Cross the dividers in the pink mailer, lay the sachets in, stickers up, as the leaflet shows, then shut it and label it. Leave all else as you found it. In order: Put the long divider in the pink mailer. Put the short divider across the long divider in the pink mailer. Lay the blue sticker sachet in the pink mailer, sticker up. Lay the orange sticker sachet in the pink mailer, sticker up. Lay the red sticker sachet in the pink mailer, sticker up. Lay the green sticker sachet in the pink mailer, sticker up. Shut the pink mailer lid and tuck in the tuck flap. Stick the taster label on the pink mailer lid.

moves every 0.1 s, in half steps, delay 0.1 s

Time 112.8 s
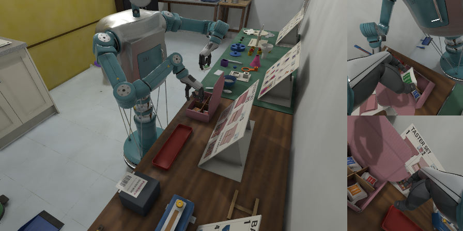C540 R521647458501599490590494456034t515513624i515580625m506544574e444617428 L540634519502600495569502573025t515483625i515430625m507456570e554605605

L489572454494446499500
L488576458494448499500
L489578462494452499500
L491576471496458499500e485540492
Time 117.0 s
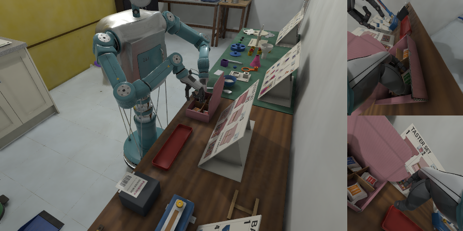C540 R521647458501599490590494456034t515513624i515580625m506544574e444618428 L538682505508599493510506599034t515487625i515419625m507456574e544627603

R500500502500498500500t500501500 L500498500
R502496507500490502500t500505500i500495500 L498486501
R505490514500480506500 L498472501
R509482521501470511500t500505500i500495500 L497458503
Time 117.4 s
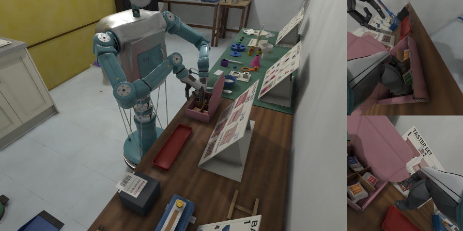C540 R521646459500599489592495461031t515515624i515578625m506544574e444617428 L537680505508599493510506599034t515487625i515419625m507456574e545627603

R512478526501460511500t500504500i500495500 L497448503
R514474528503450511500t500503500i500495500 L495436505500506498500
R512470526505446512500t500503500 L496428509499514498500
R513468524506444510500t500503500 L500426515499526498500
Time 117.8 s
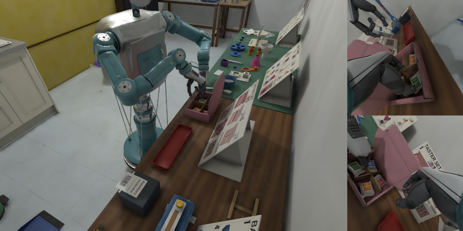C540 R524642464495599490599504491024t515520624i515572625m506544574e446613427 L537668506509599493513506599034t515487625i515419625m507456574e547623604

R511466521507442506500t500507499i501492499m500500499 L505430522497536497500
R508464517507442504500t500501500i500499500m501500500 L510436527495540495500
R506464510508442502500t500504499i500495499m500500499 L514442528495540495500
R503462503508442500500t499499501i499503501m500500501 L519448530495540495500
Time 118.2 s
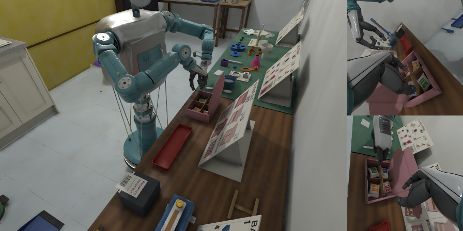C540 R526634468494600492594508532017t515524624i516568625m507544574e448608426 L538654511510599488537508593034t515487625i515419625m507456574e550613609

R500462498511442499500t500499501 L523454531496540493500
R496462491509444496500 L528456530494540492500
R494464482510444492500t500499500i500501500 L530458528494540492500
R494470474509442490500 L532462527494540492500
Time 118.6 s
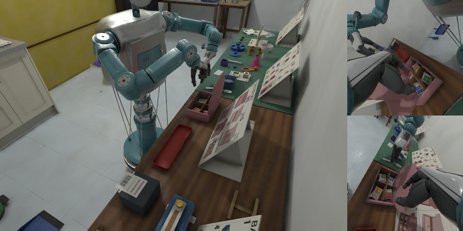C540 R526626467499600498574502568019t515523625i515571626m506543575e449605426 L543644517511597480562509578034t515487625i515419625m507456574e550606613

R494478467507442487500 L537464526494540492500
R495490464505444487500 L544468523492540490500
R498500458506444485500 L549472517492540490500
R502512459504444483500 L554478507492538490500
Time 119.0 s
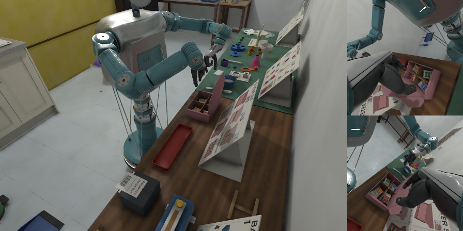C540 R525622461507600505540493591020t515523624i515571626m506544575e450604426 L551636522510595472582508556034t515487625i515419625m507456574e551604614

R508520461503446480500 L558486500492538490500e516494461
R511528466500448477500 L558494492493534488500
R516532471496448474500 L552504482495530488500
R520538478494450474500 L540516473496524491500
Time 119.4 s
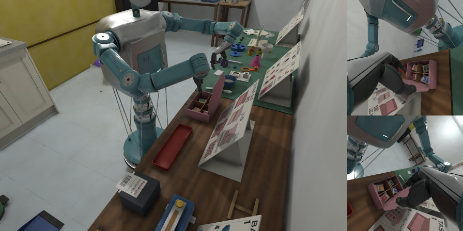C540 R527627453519597512501487599020t515523624i515571626m506544575e454604429 L563634521509593464595504532034t515487625i515419625m507456574e554603606

R522538485492452473500 L527522468498518493500
R524536494490458473500 L516524469497510495500
R526532502489466477500 L509520473
R529530509491480485500 L504514484500500498500
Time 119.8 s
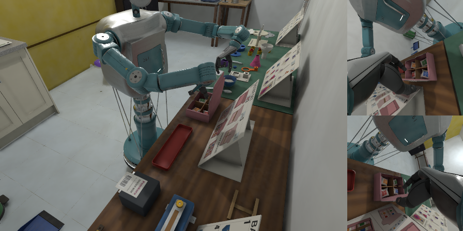C540 R532634451533593516467495594020t515523624i515571626m506544575e461604434 L568638515508592461598501521034t515487625i515419625m507456574e556605596

R532528512496492493500
R523520508 L500500498
hold
hold
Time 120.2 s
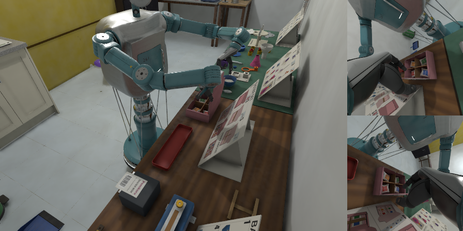C540 R537639453536592516461500592020t515523624i515571626m506544575e466603439 L569639513508592461598500521034t515487625i515419625m507456574e556606594

hold
hold
R500500502499500498500 L500500502t500495500i500505500
R500500502 L500500502499500498500t500490500
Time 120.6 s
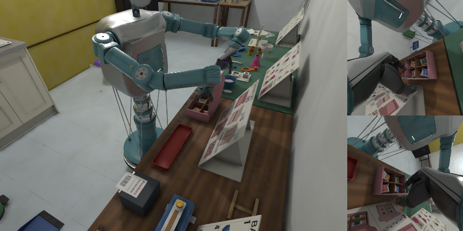C540 R537639453537592516461500592020t515523624i515571626m506544575e466603439 L568639513508592461598500521034t515487625i515419625m507456574e556606594

Lt500495500i500505500
L500502500t500496500i500505500
R503506505500504498500 L499506496500496500500t500497500i500505500
R508512510500508498500 L494512490498490500500t501491498i501509498
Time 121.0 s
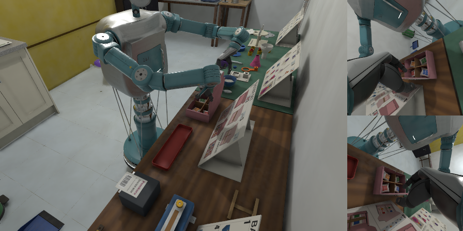C540 R537639453538591515461501592020t515523624i515571626m506544575e465604438 L568639513510591460598499521024t515480625i515426625m507456574e556606594

R510518517500518498500e482520491 L490518483496480499500t500498500i500502500
R511520521501526496500 L491522479496472499500t500492498i500508498m500500499
R508518518501528496500 L492518482496472499500t501485496i502515496m500500497
R507514514501524496500 L491512485496476499500t500502500i500498500m500500501
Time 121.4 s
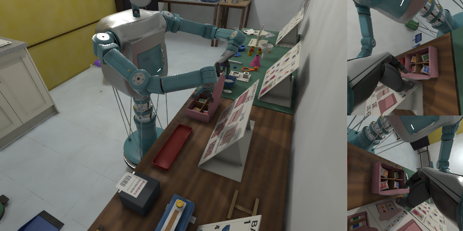C540 R540643456541591509475501597020t515523624i515571626m506544575e462608437 L567643510516591461593499536013t515473624i516434624m507457573e555608597

R507510512503522497500 L495508488496480499500i499492502
R505510512502520499500 L494510490498480500500t499513503i498489503
R504506509500520498500 L496508491498480500500t499506501
R502504507500520498500 L496504493498480500500t500502500
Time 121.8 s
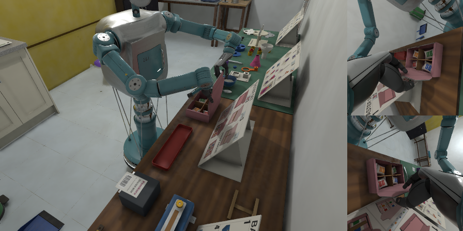C540 R541645459544590504491501600020t515523624i515571626m506544575e457613435 L566645507523590462586499550019t515477624i515430625m507457574e554609600

R503502505500520498500 L497502495498480500500t500499500
R503502505500520498500 L497502495500480500500
R501502504500524498500 L497502497498476500500e498492518
R497500505501528496500 L494500499497472497500
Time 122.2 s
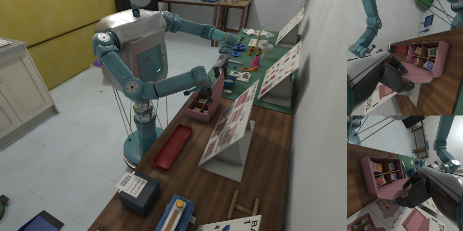C540 R542646460545589497506501600020t515522624i515571626m506544575e454616434 L566646506528589465578499563019t515477625i515429625m507457575e553610602

R494502507499532496500 L493500502497468497500
R494502507500534494500 L491500502495466497500
R494500507500532494500 L492500500495468497500
R496500507499528496500t503502500 L490500499497472497500
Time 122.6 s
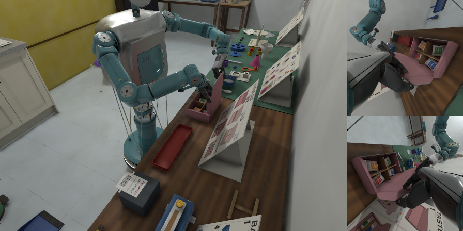C540 R541646460546588486529500596021t513522624i516571626m506544575e448619431 L565646506538588471562500579020t513478625i515429626m507457575e552608607

R498500508499526496500 L492500498499474498500t503498500
R499500506499526496500e487504495 L492500498499474498500t504498500
R499500506500526498500t505503500 L493498496497474497500
R498500508500526498500i498501500 L493500496497474497500t505498499
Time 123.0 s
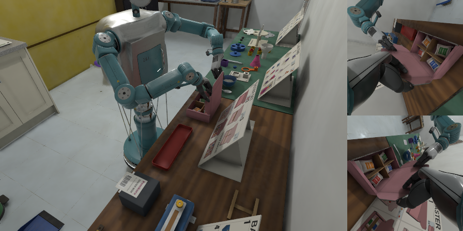C540 R540646461545586477546500589021t512522624i516570626m506544575e445621430 L563646506545587477546500589020t513478625i516430625m507457575e551609609

R499500510499526498500t506503500 L493500496498474500500t506497499
R499500510499526498500 L491500496498472500500
R501500513499532498500t506503500 L489500493500468498500i499498500
R502500517500538498500 L486500488500464498500
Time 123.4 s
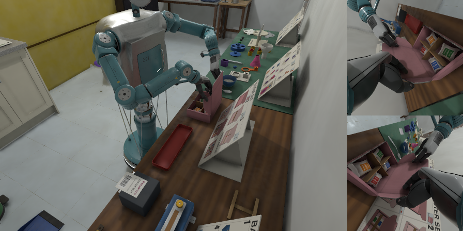C540 R540646463541586468562500579019t514523625i515569625m506544575e444623431 L562646506549586485528501596018t515477624i516432625m507457575e551611607

R503500519504536501500i499503500 L485500484500464502500t504498500i498496500
R505500520505528503500i499504500 L486498482499470506500
R507500520503518503500i499505500 L487498484500482506500i499495501
R507500520 L489500485m499500500
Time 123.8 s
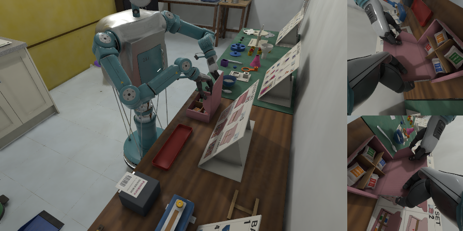C540 R540646466532587462578499563020t516522625i515569625m506544575e447625435 L559646503550587496506501600020t516478624i515430625m507457574e551616599

R506500518500498500500t503503499 L489502487500502500500
R504500516498494500500 L491500487500506498500t502496500
R503500511498492500500t502504499 L492500490500508498500
R502500509498492500500t500504499i500501500 L494502492500506498500
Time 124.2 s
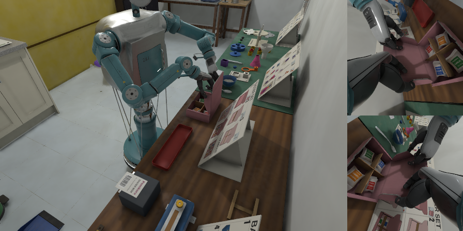C540 R541646469532586461578499563022t517521625i514572625m506544575e450626437 L558645501550587496507501600022t516479625i515428626m506457574e551617596

Rt499508499i501495500m500500499 L497502497500504498500t501495499
Rt499513497i502488498m500500497 Li500500499
R497500497t500520495i503483496 L500500506500502500500t501494499i500502499
R492500490500496500500t499499500i500502500m500500501 L503500513500504500500
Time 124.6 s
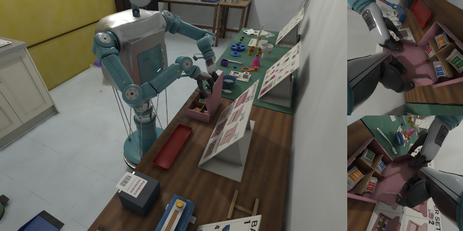C540 R541646470533586462576500565013t516526624i516565624m506544573e450626437 L557646501551586495509501600021t516478624i515427625m506457574e551617596

R489498485499490498500t499493502 L506500518500510498500t500495499
R490498483497484497500t499488503 L508498517499518496500
R490498483495480497500t500492501i499504501 L508498518500520494500
R490496481495478495500 L508498518500522494500t499499500
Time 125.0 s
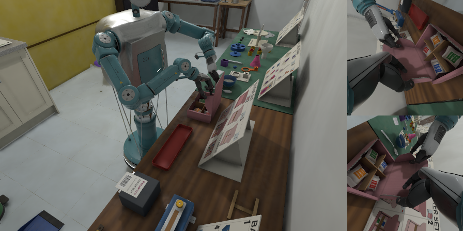C540 R539645467538585463570499571021t514521625i516570625m506543574e446625434 L559645504552585490517501598017t517475624i515429625m506457574e551616601

R491494479497472497500 L510494519499528496500
R489492479497466497500t501501500 L513492522501532496500t499500500
R491490477497464497500t501503500 L515490522501536496500t499501500
R492490475499464498500t501504499 L515490520499536498500t499502500
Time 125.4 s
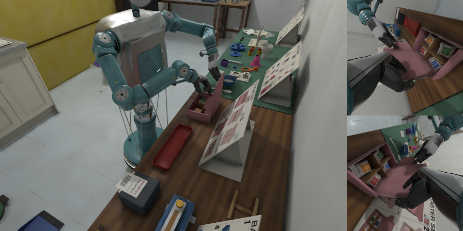C540 R537644463547583470553500584023t515519625i515571625m506543574e442622429 L561644508552583479537500593017t516474624i515429625m506457574e550611609

R492488475500466500500 L514488520498534500500t500503500
R489486477500468502500t500502500 L514484520500532500500
R491484477500470502500 L514482520502530500500
R493484480500472502500 L512484517502528500500
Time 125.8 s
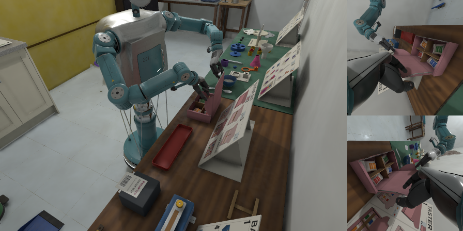C540 R536641458553583482532500595020t515523624i515571625m506543574e439618426 L563641511546583467559500581019t515477624i515429625m506457574e550605616

R495490488500482502500 L507490512502518500500
R497496495500492500500 L503496505500508500500
R500500500
hold
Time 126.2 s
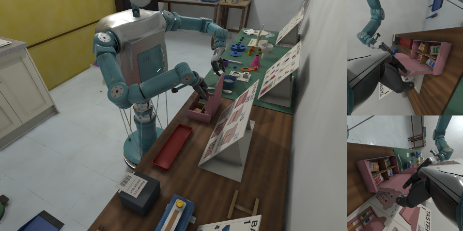C540 R535639456555583488521500598020t515523625i515571625m506543574e440616425 L564639513542583462567500574020t515477624i515429625m506457574e550603617

hold
R497498512499500496500t500495500i500505500 L496490501504488507500t500507500i500493500
R492496525499500489500t500492500i500508500 L491478504508474517500t500513500i500488500
R488498532498500485500 L486468505513464524500t500517500i500483500e508482492
R486498538498500483500 L486464505514458526500t500518500i500482500e512478486
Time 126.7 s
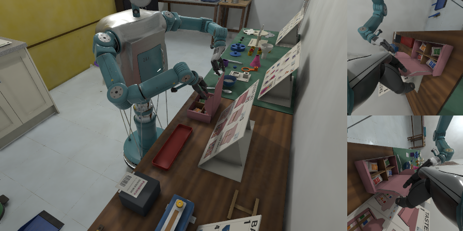C540 R534639459558581488521500598025t515519625i515575625m506543574e438617425 L564637514540586468561501580028t515483624i515423625m506457574e550602617

R489500543497502481500 L489464503515454529500t500517500i500484500
R492502548497504481500 L491464502515454531500
R496506550495506478500 L496460501515454531500
R499508553496508476500 L499462498515454531500
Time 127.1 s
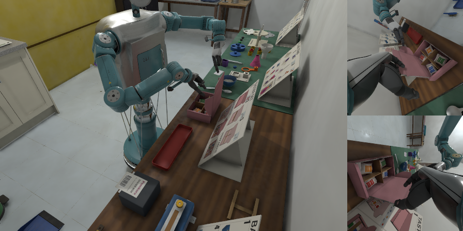C540 R533638467568572485522500597031t515515625i515579625m506543574e434622426 L561630516528595489532502595059t515503624i515402625m506457574e553598613

R505512553496510476500 L502464492515452531500
R512512550495512478500 L505464489515452531500
R517512548495512480500 L508466484515454529500
R522510543494514482500 L513470481515454529500
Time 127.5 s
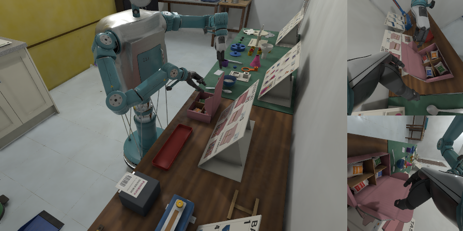C540 R534640478577560477529499596031t515515625i515579625m506543574e433630431 L560622515507600506499494600061t515505624i515401625m506457574e556595604

R526510535495514486500 L516474477515454531500
R528508530495514488500 L518478476515454531500
R529506524494514490500 L521482474515454531500
R529506518496512493500 L523484473515454529500
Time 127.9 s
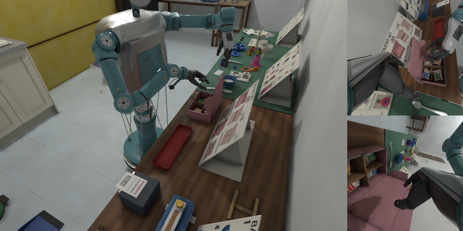C540 R539642485580550467538499592031t515515625i515579625m506543574e437639441 L562616511481597515469480593061t515505624i515401625m506457574e558592593

R529504507497510495500 L523488473515454529500
R527504501497508497500 L524494471515454529500e500482452
R522502493 L524502469515454531500e498486452
R518500492 L524506469515454529500e496490451
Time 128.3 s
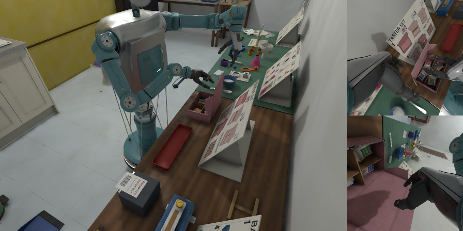C540 R545643487579546460545500589031t515515625i515579625m506543574e441642448 L566614505455588515447461575061t515505624i515401625m506457574e559588582

L522512470515454529500e495496453
L522516470514454528500e495496455
R500500500 L519524472514454528500
L515526473515454531500
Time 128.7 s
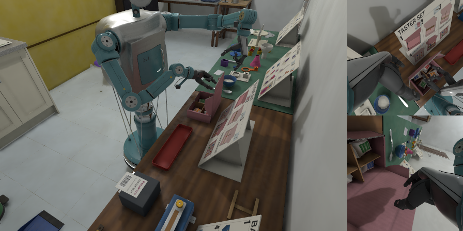C540 R548643486579546459546500589031t515515625i515579625m506543574e443642448 L570615498434575505437441550061t515505624i515401625m506457574e558587572

L513532474515454531500
L511536474515454529500
L504542476515454529500
L499544479515454531500
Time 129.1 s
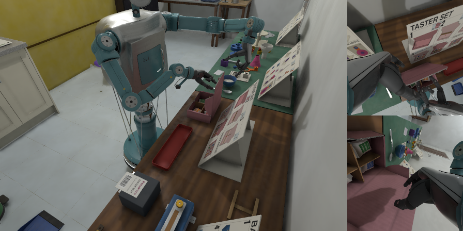C540 R548643486579546459546500589031t515515625i515579625m506543574e443641448 L572621492420558487440423521061t515505624i515401625m506457574e556589563

L497548481515454531500
L492552482515456531500
L485554484515456529500
L476554488514458528500
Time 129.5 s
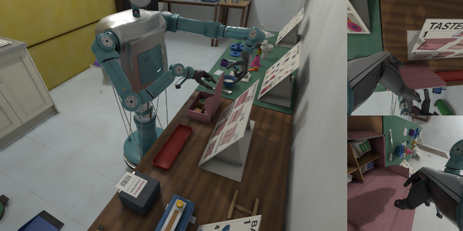C540 R548643486579546459546500589031t515515625i515579625m506543574e443641448 L572630487416542465457410494061t515505624i515401625m506457574e554594558

L469550492512462526500
L463542493511468521500
L458532494509478515500
L458524494504488509500e502522525
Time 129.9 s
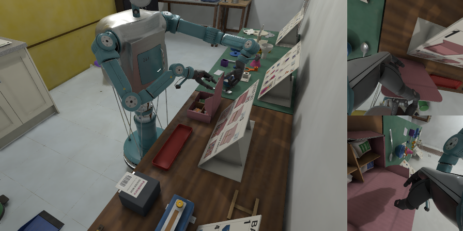C540 R548643486579546459546500589031t515515625i515579625m506543574e443641448 L566640484422531446479405476061t515505624i515401625m506457574e554604563

L474514496
L492504498502498500500
L500500500
hold
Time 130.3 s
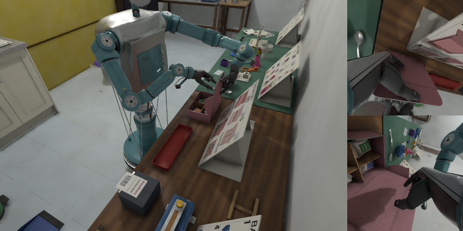C540 R548643486579546459546500589031t515515625i515579625m506543574e443641448 L560644483424529442484405473061t515505624i515401625m506457574e554607566

hold
R513498489500498500500 L503502497499496504500
R526498480501496502500 L504504493500494506500
R525498482 L501504496501494504500
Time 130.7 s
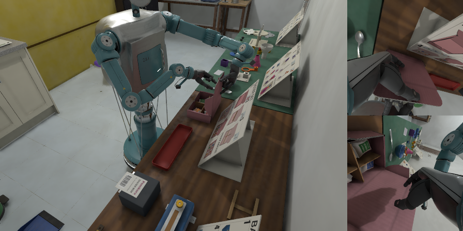C540 R548643485579546460545500589031t515515625i515579625m506543574e443641447 L560644483424529442485405473061t515505624i515401625m506457574e554607566

R515500489 L498502500
R507500496 L495500503
L495500503500502500500
R502500499499500498500 L496498501499508496500
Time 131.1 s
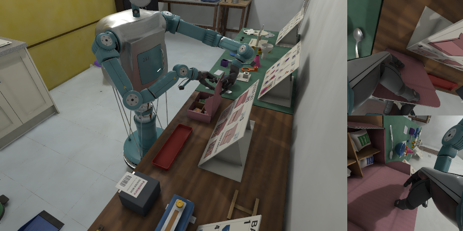C540 R552642483579547461544500590031t515515625i515579625m506543574e446638446 L560644482425528440487405472061t515505624i515401625m506457574e554607566

R500502500499500496500 L494498500496516493500
R500502500498500493500 L489498501495524488500
R500502500496500493500 L487500503495528486500
R500504500493500488500 L487502503498530483500t497500500
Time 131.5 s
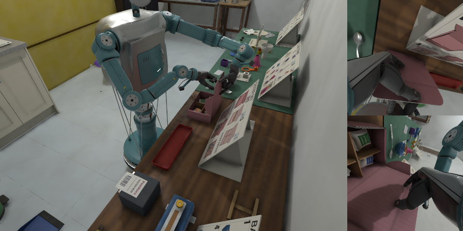C540 R552643483580545461544500590032t516515625i515578625m506543574e445639446 L559644483421530447480405476061t518505624i515401625m506457574e554607565

R498508500492500483500t499501499 L485504500499532481500t495500500
R499510498490500481500t498501499 L484508500501532482500t493499500
R501510496489500479500 L484514500502532484500t492499500i499499500
R503512495489500479500t498502500 L484518500504532484500t491498500
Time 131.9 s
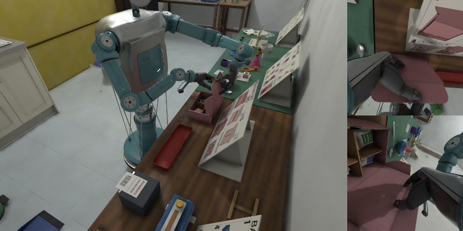C540 R551643484585534459544500590032t516514624i515578625m506543574e441643448 L557644484416539463465408483063t520507624i516402625m506457574e553604562

R505516495489500479500 L486520499506530485500
R505516495490500481500 L488520499507528487500t491495501
R505514495491500485500 L490522499508524492500t491494501
R508510494495500488500 L492520500507520496500t491492501i499501500
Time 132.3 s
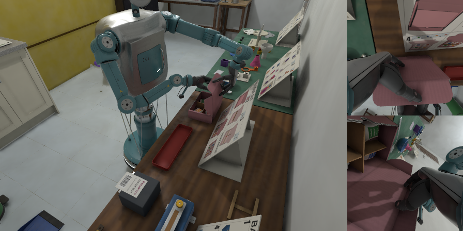C540 R551645484589518457544500590032t513515624i515579625m506543574e435648452 L555647484414548482453412488066t517510623i516400625m506457574e551602555

R508510494496500491500t503502501 L494516500505514497500t491491501
L495506503500502498500t492490502
Rt504501501 L497494505496488501500t493489502i499502501
R505502497t505501501 L500488506492476506500t494489502
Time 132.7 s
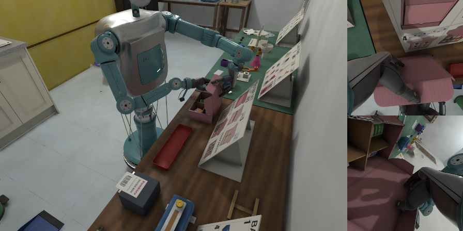C540 R551646484589510456544500590031t512516624i515579625m506543574e433651455 L554648484414550490451414490066t514509624i515400625m506457574e550601551

R502500499t504500500 L502486507490470508500t499494501i499505501
R498496500i500499501 L505488505491468510500t502493501i500511502m501500499
R491490504 L505492503494468515500t503495502m501500497
R475478510t500499500 L511502499500472523500
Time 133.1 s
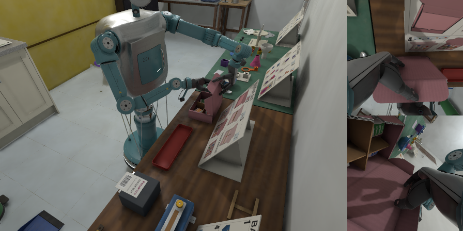C540 R551646484589511456544500590030t517517625i515579625m506543574e433650455 L555645484416545471457411487060t512504625i515401626m506457574e553604561

R463468517t499499500 L514510495506476526500t502495501i500504501m500500497
R460454519t498499500i500500499 L514524495508476525500t501495501i500504501m500500497
R467444516499500498500 L511534497506474518500t501496500i500504500m500500497
R483440508496500493500 L508536500500476508500t500496500i500504500m500500497e501518521
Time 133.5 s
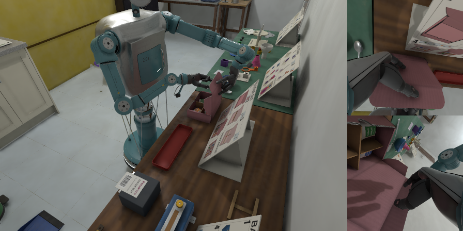C540 R544640487589511457544500590030t516516625i515578626m506543574e430651454 L558647483416532456476406478050t515498626i516409627m506457570e552607561

R502442500496500491500 L506534501498480500500t500496500i500504500m500500497
R521452491496500491500 L504526501499486498500t500510498i500488498m500500506
R533466484496500493500 L502520500500492498500t500510498m500500506
R526484486497500495500 Lt501507498m500500506
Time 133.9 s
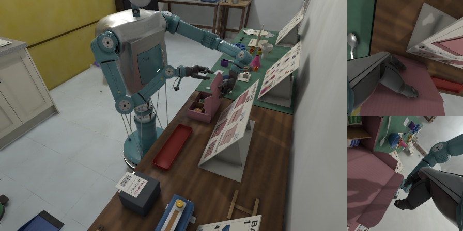C540 R544628487590505456544500590030t515516624i515578625m506543574e433648452 L559653483422529444482405475051t514500626i516412627m507457568e552611565

R510494494 L500504500t501504499
Lt501501500
Lt500499500
hold
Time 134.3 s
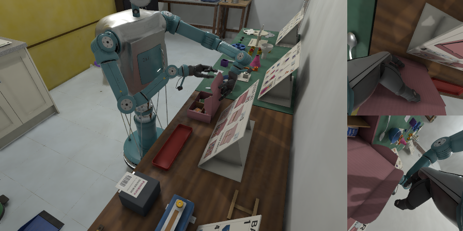C540 R547625485590502456544500590031t515516624i515578625m506543574e436647451 L559655483423530443482405474064t515508624i516401625m507457574e552611565

Lt500498500
R504500499
R518500494499502498500 L504500499500502502500
R532502489499502496500 L509500498501502502500
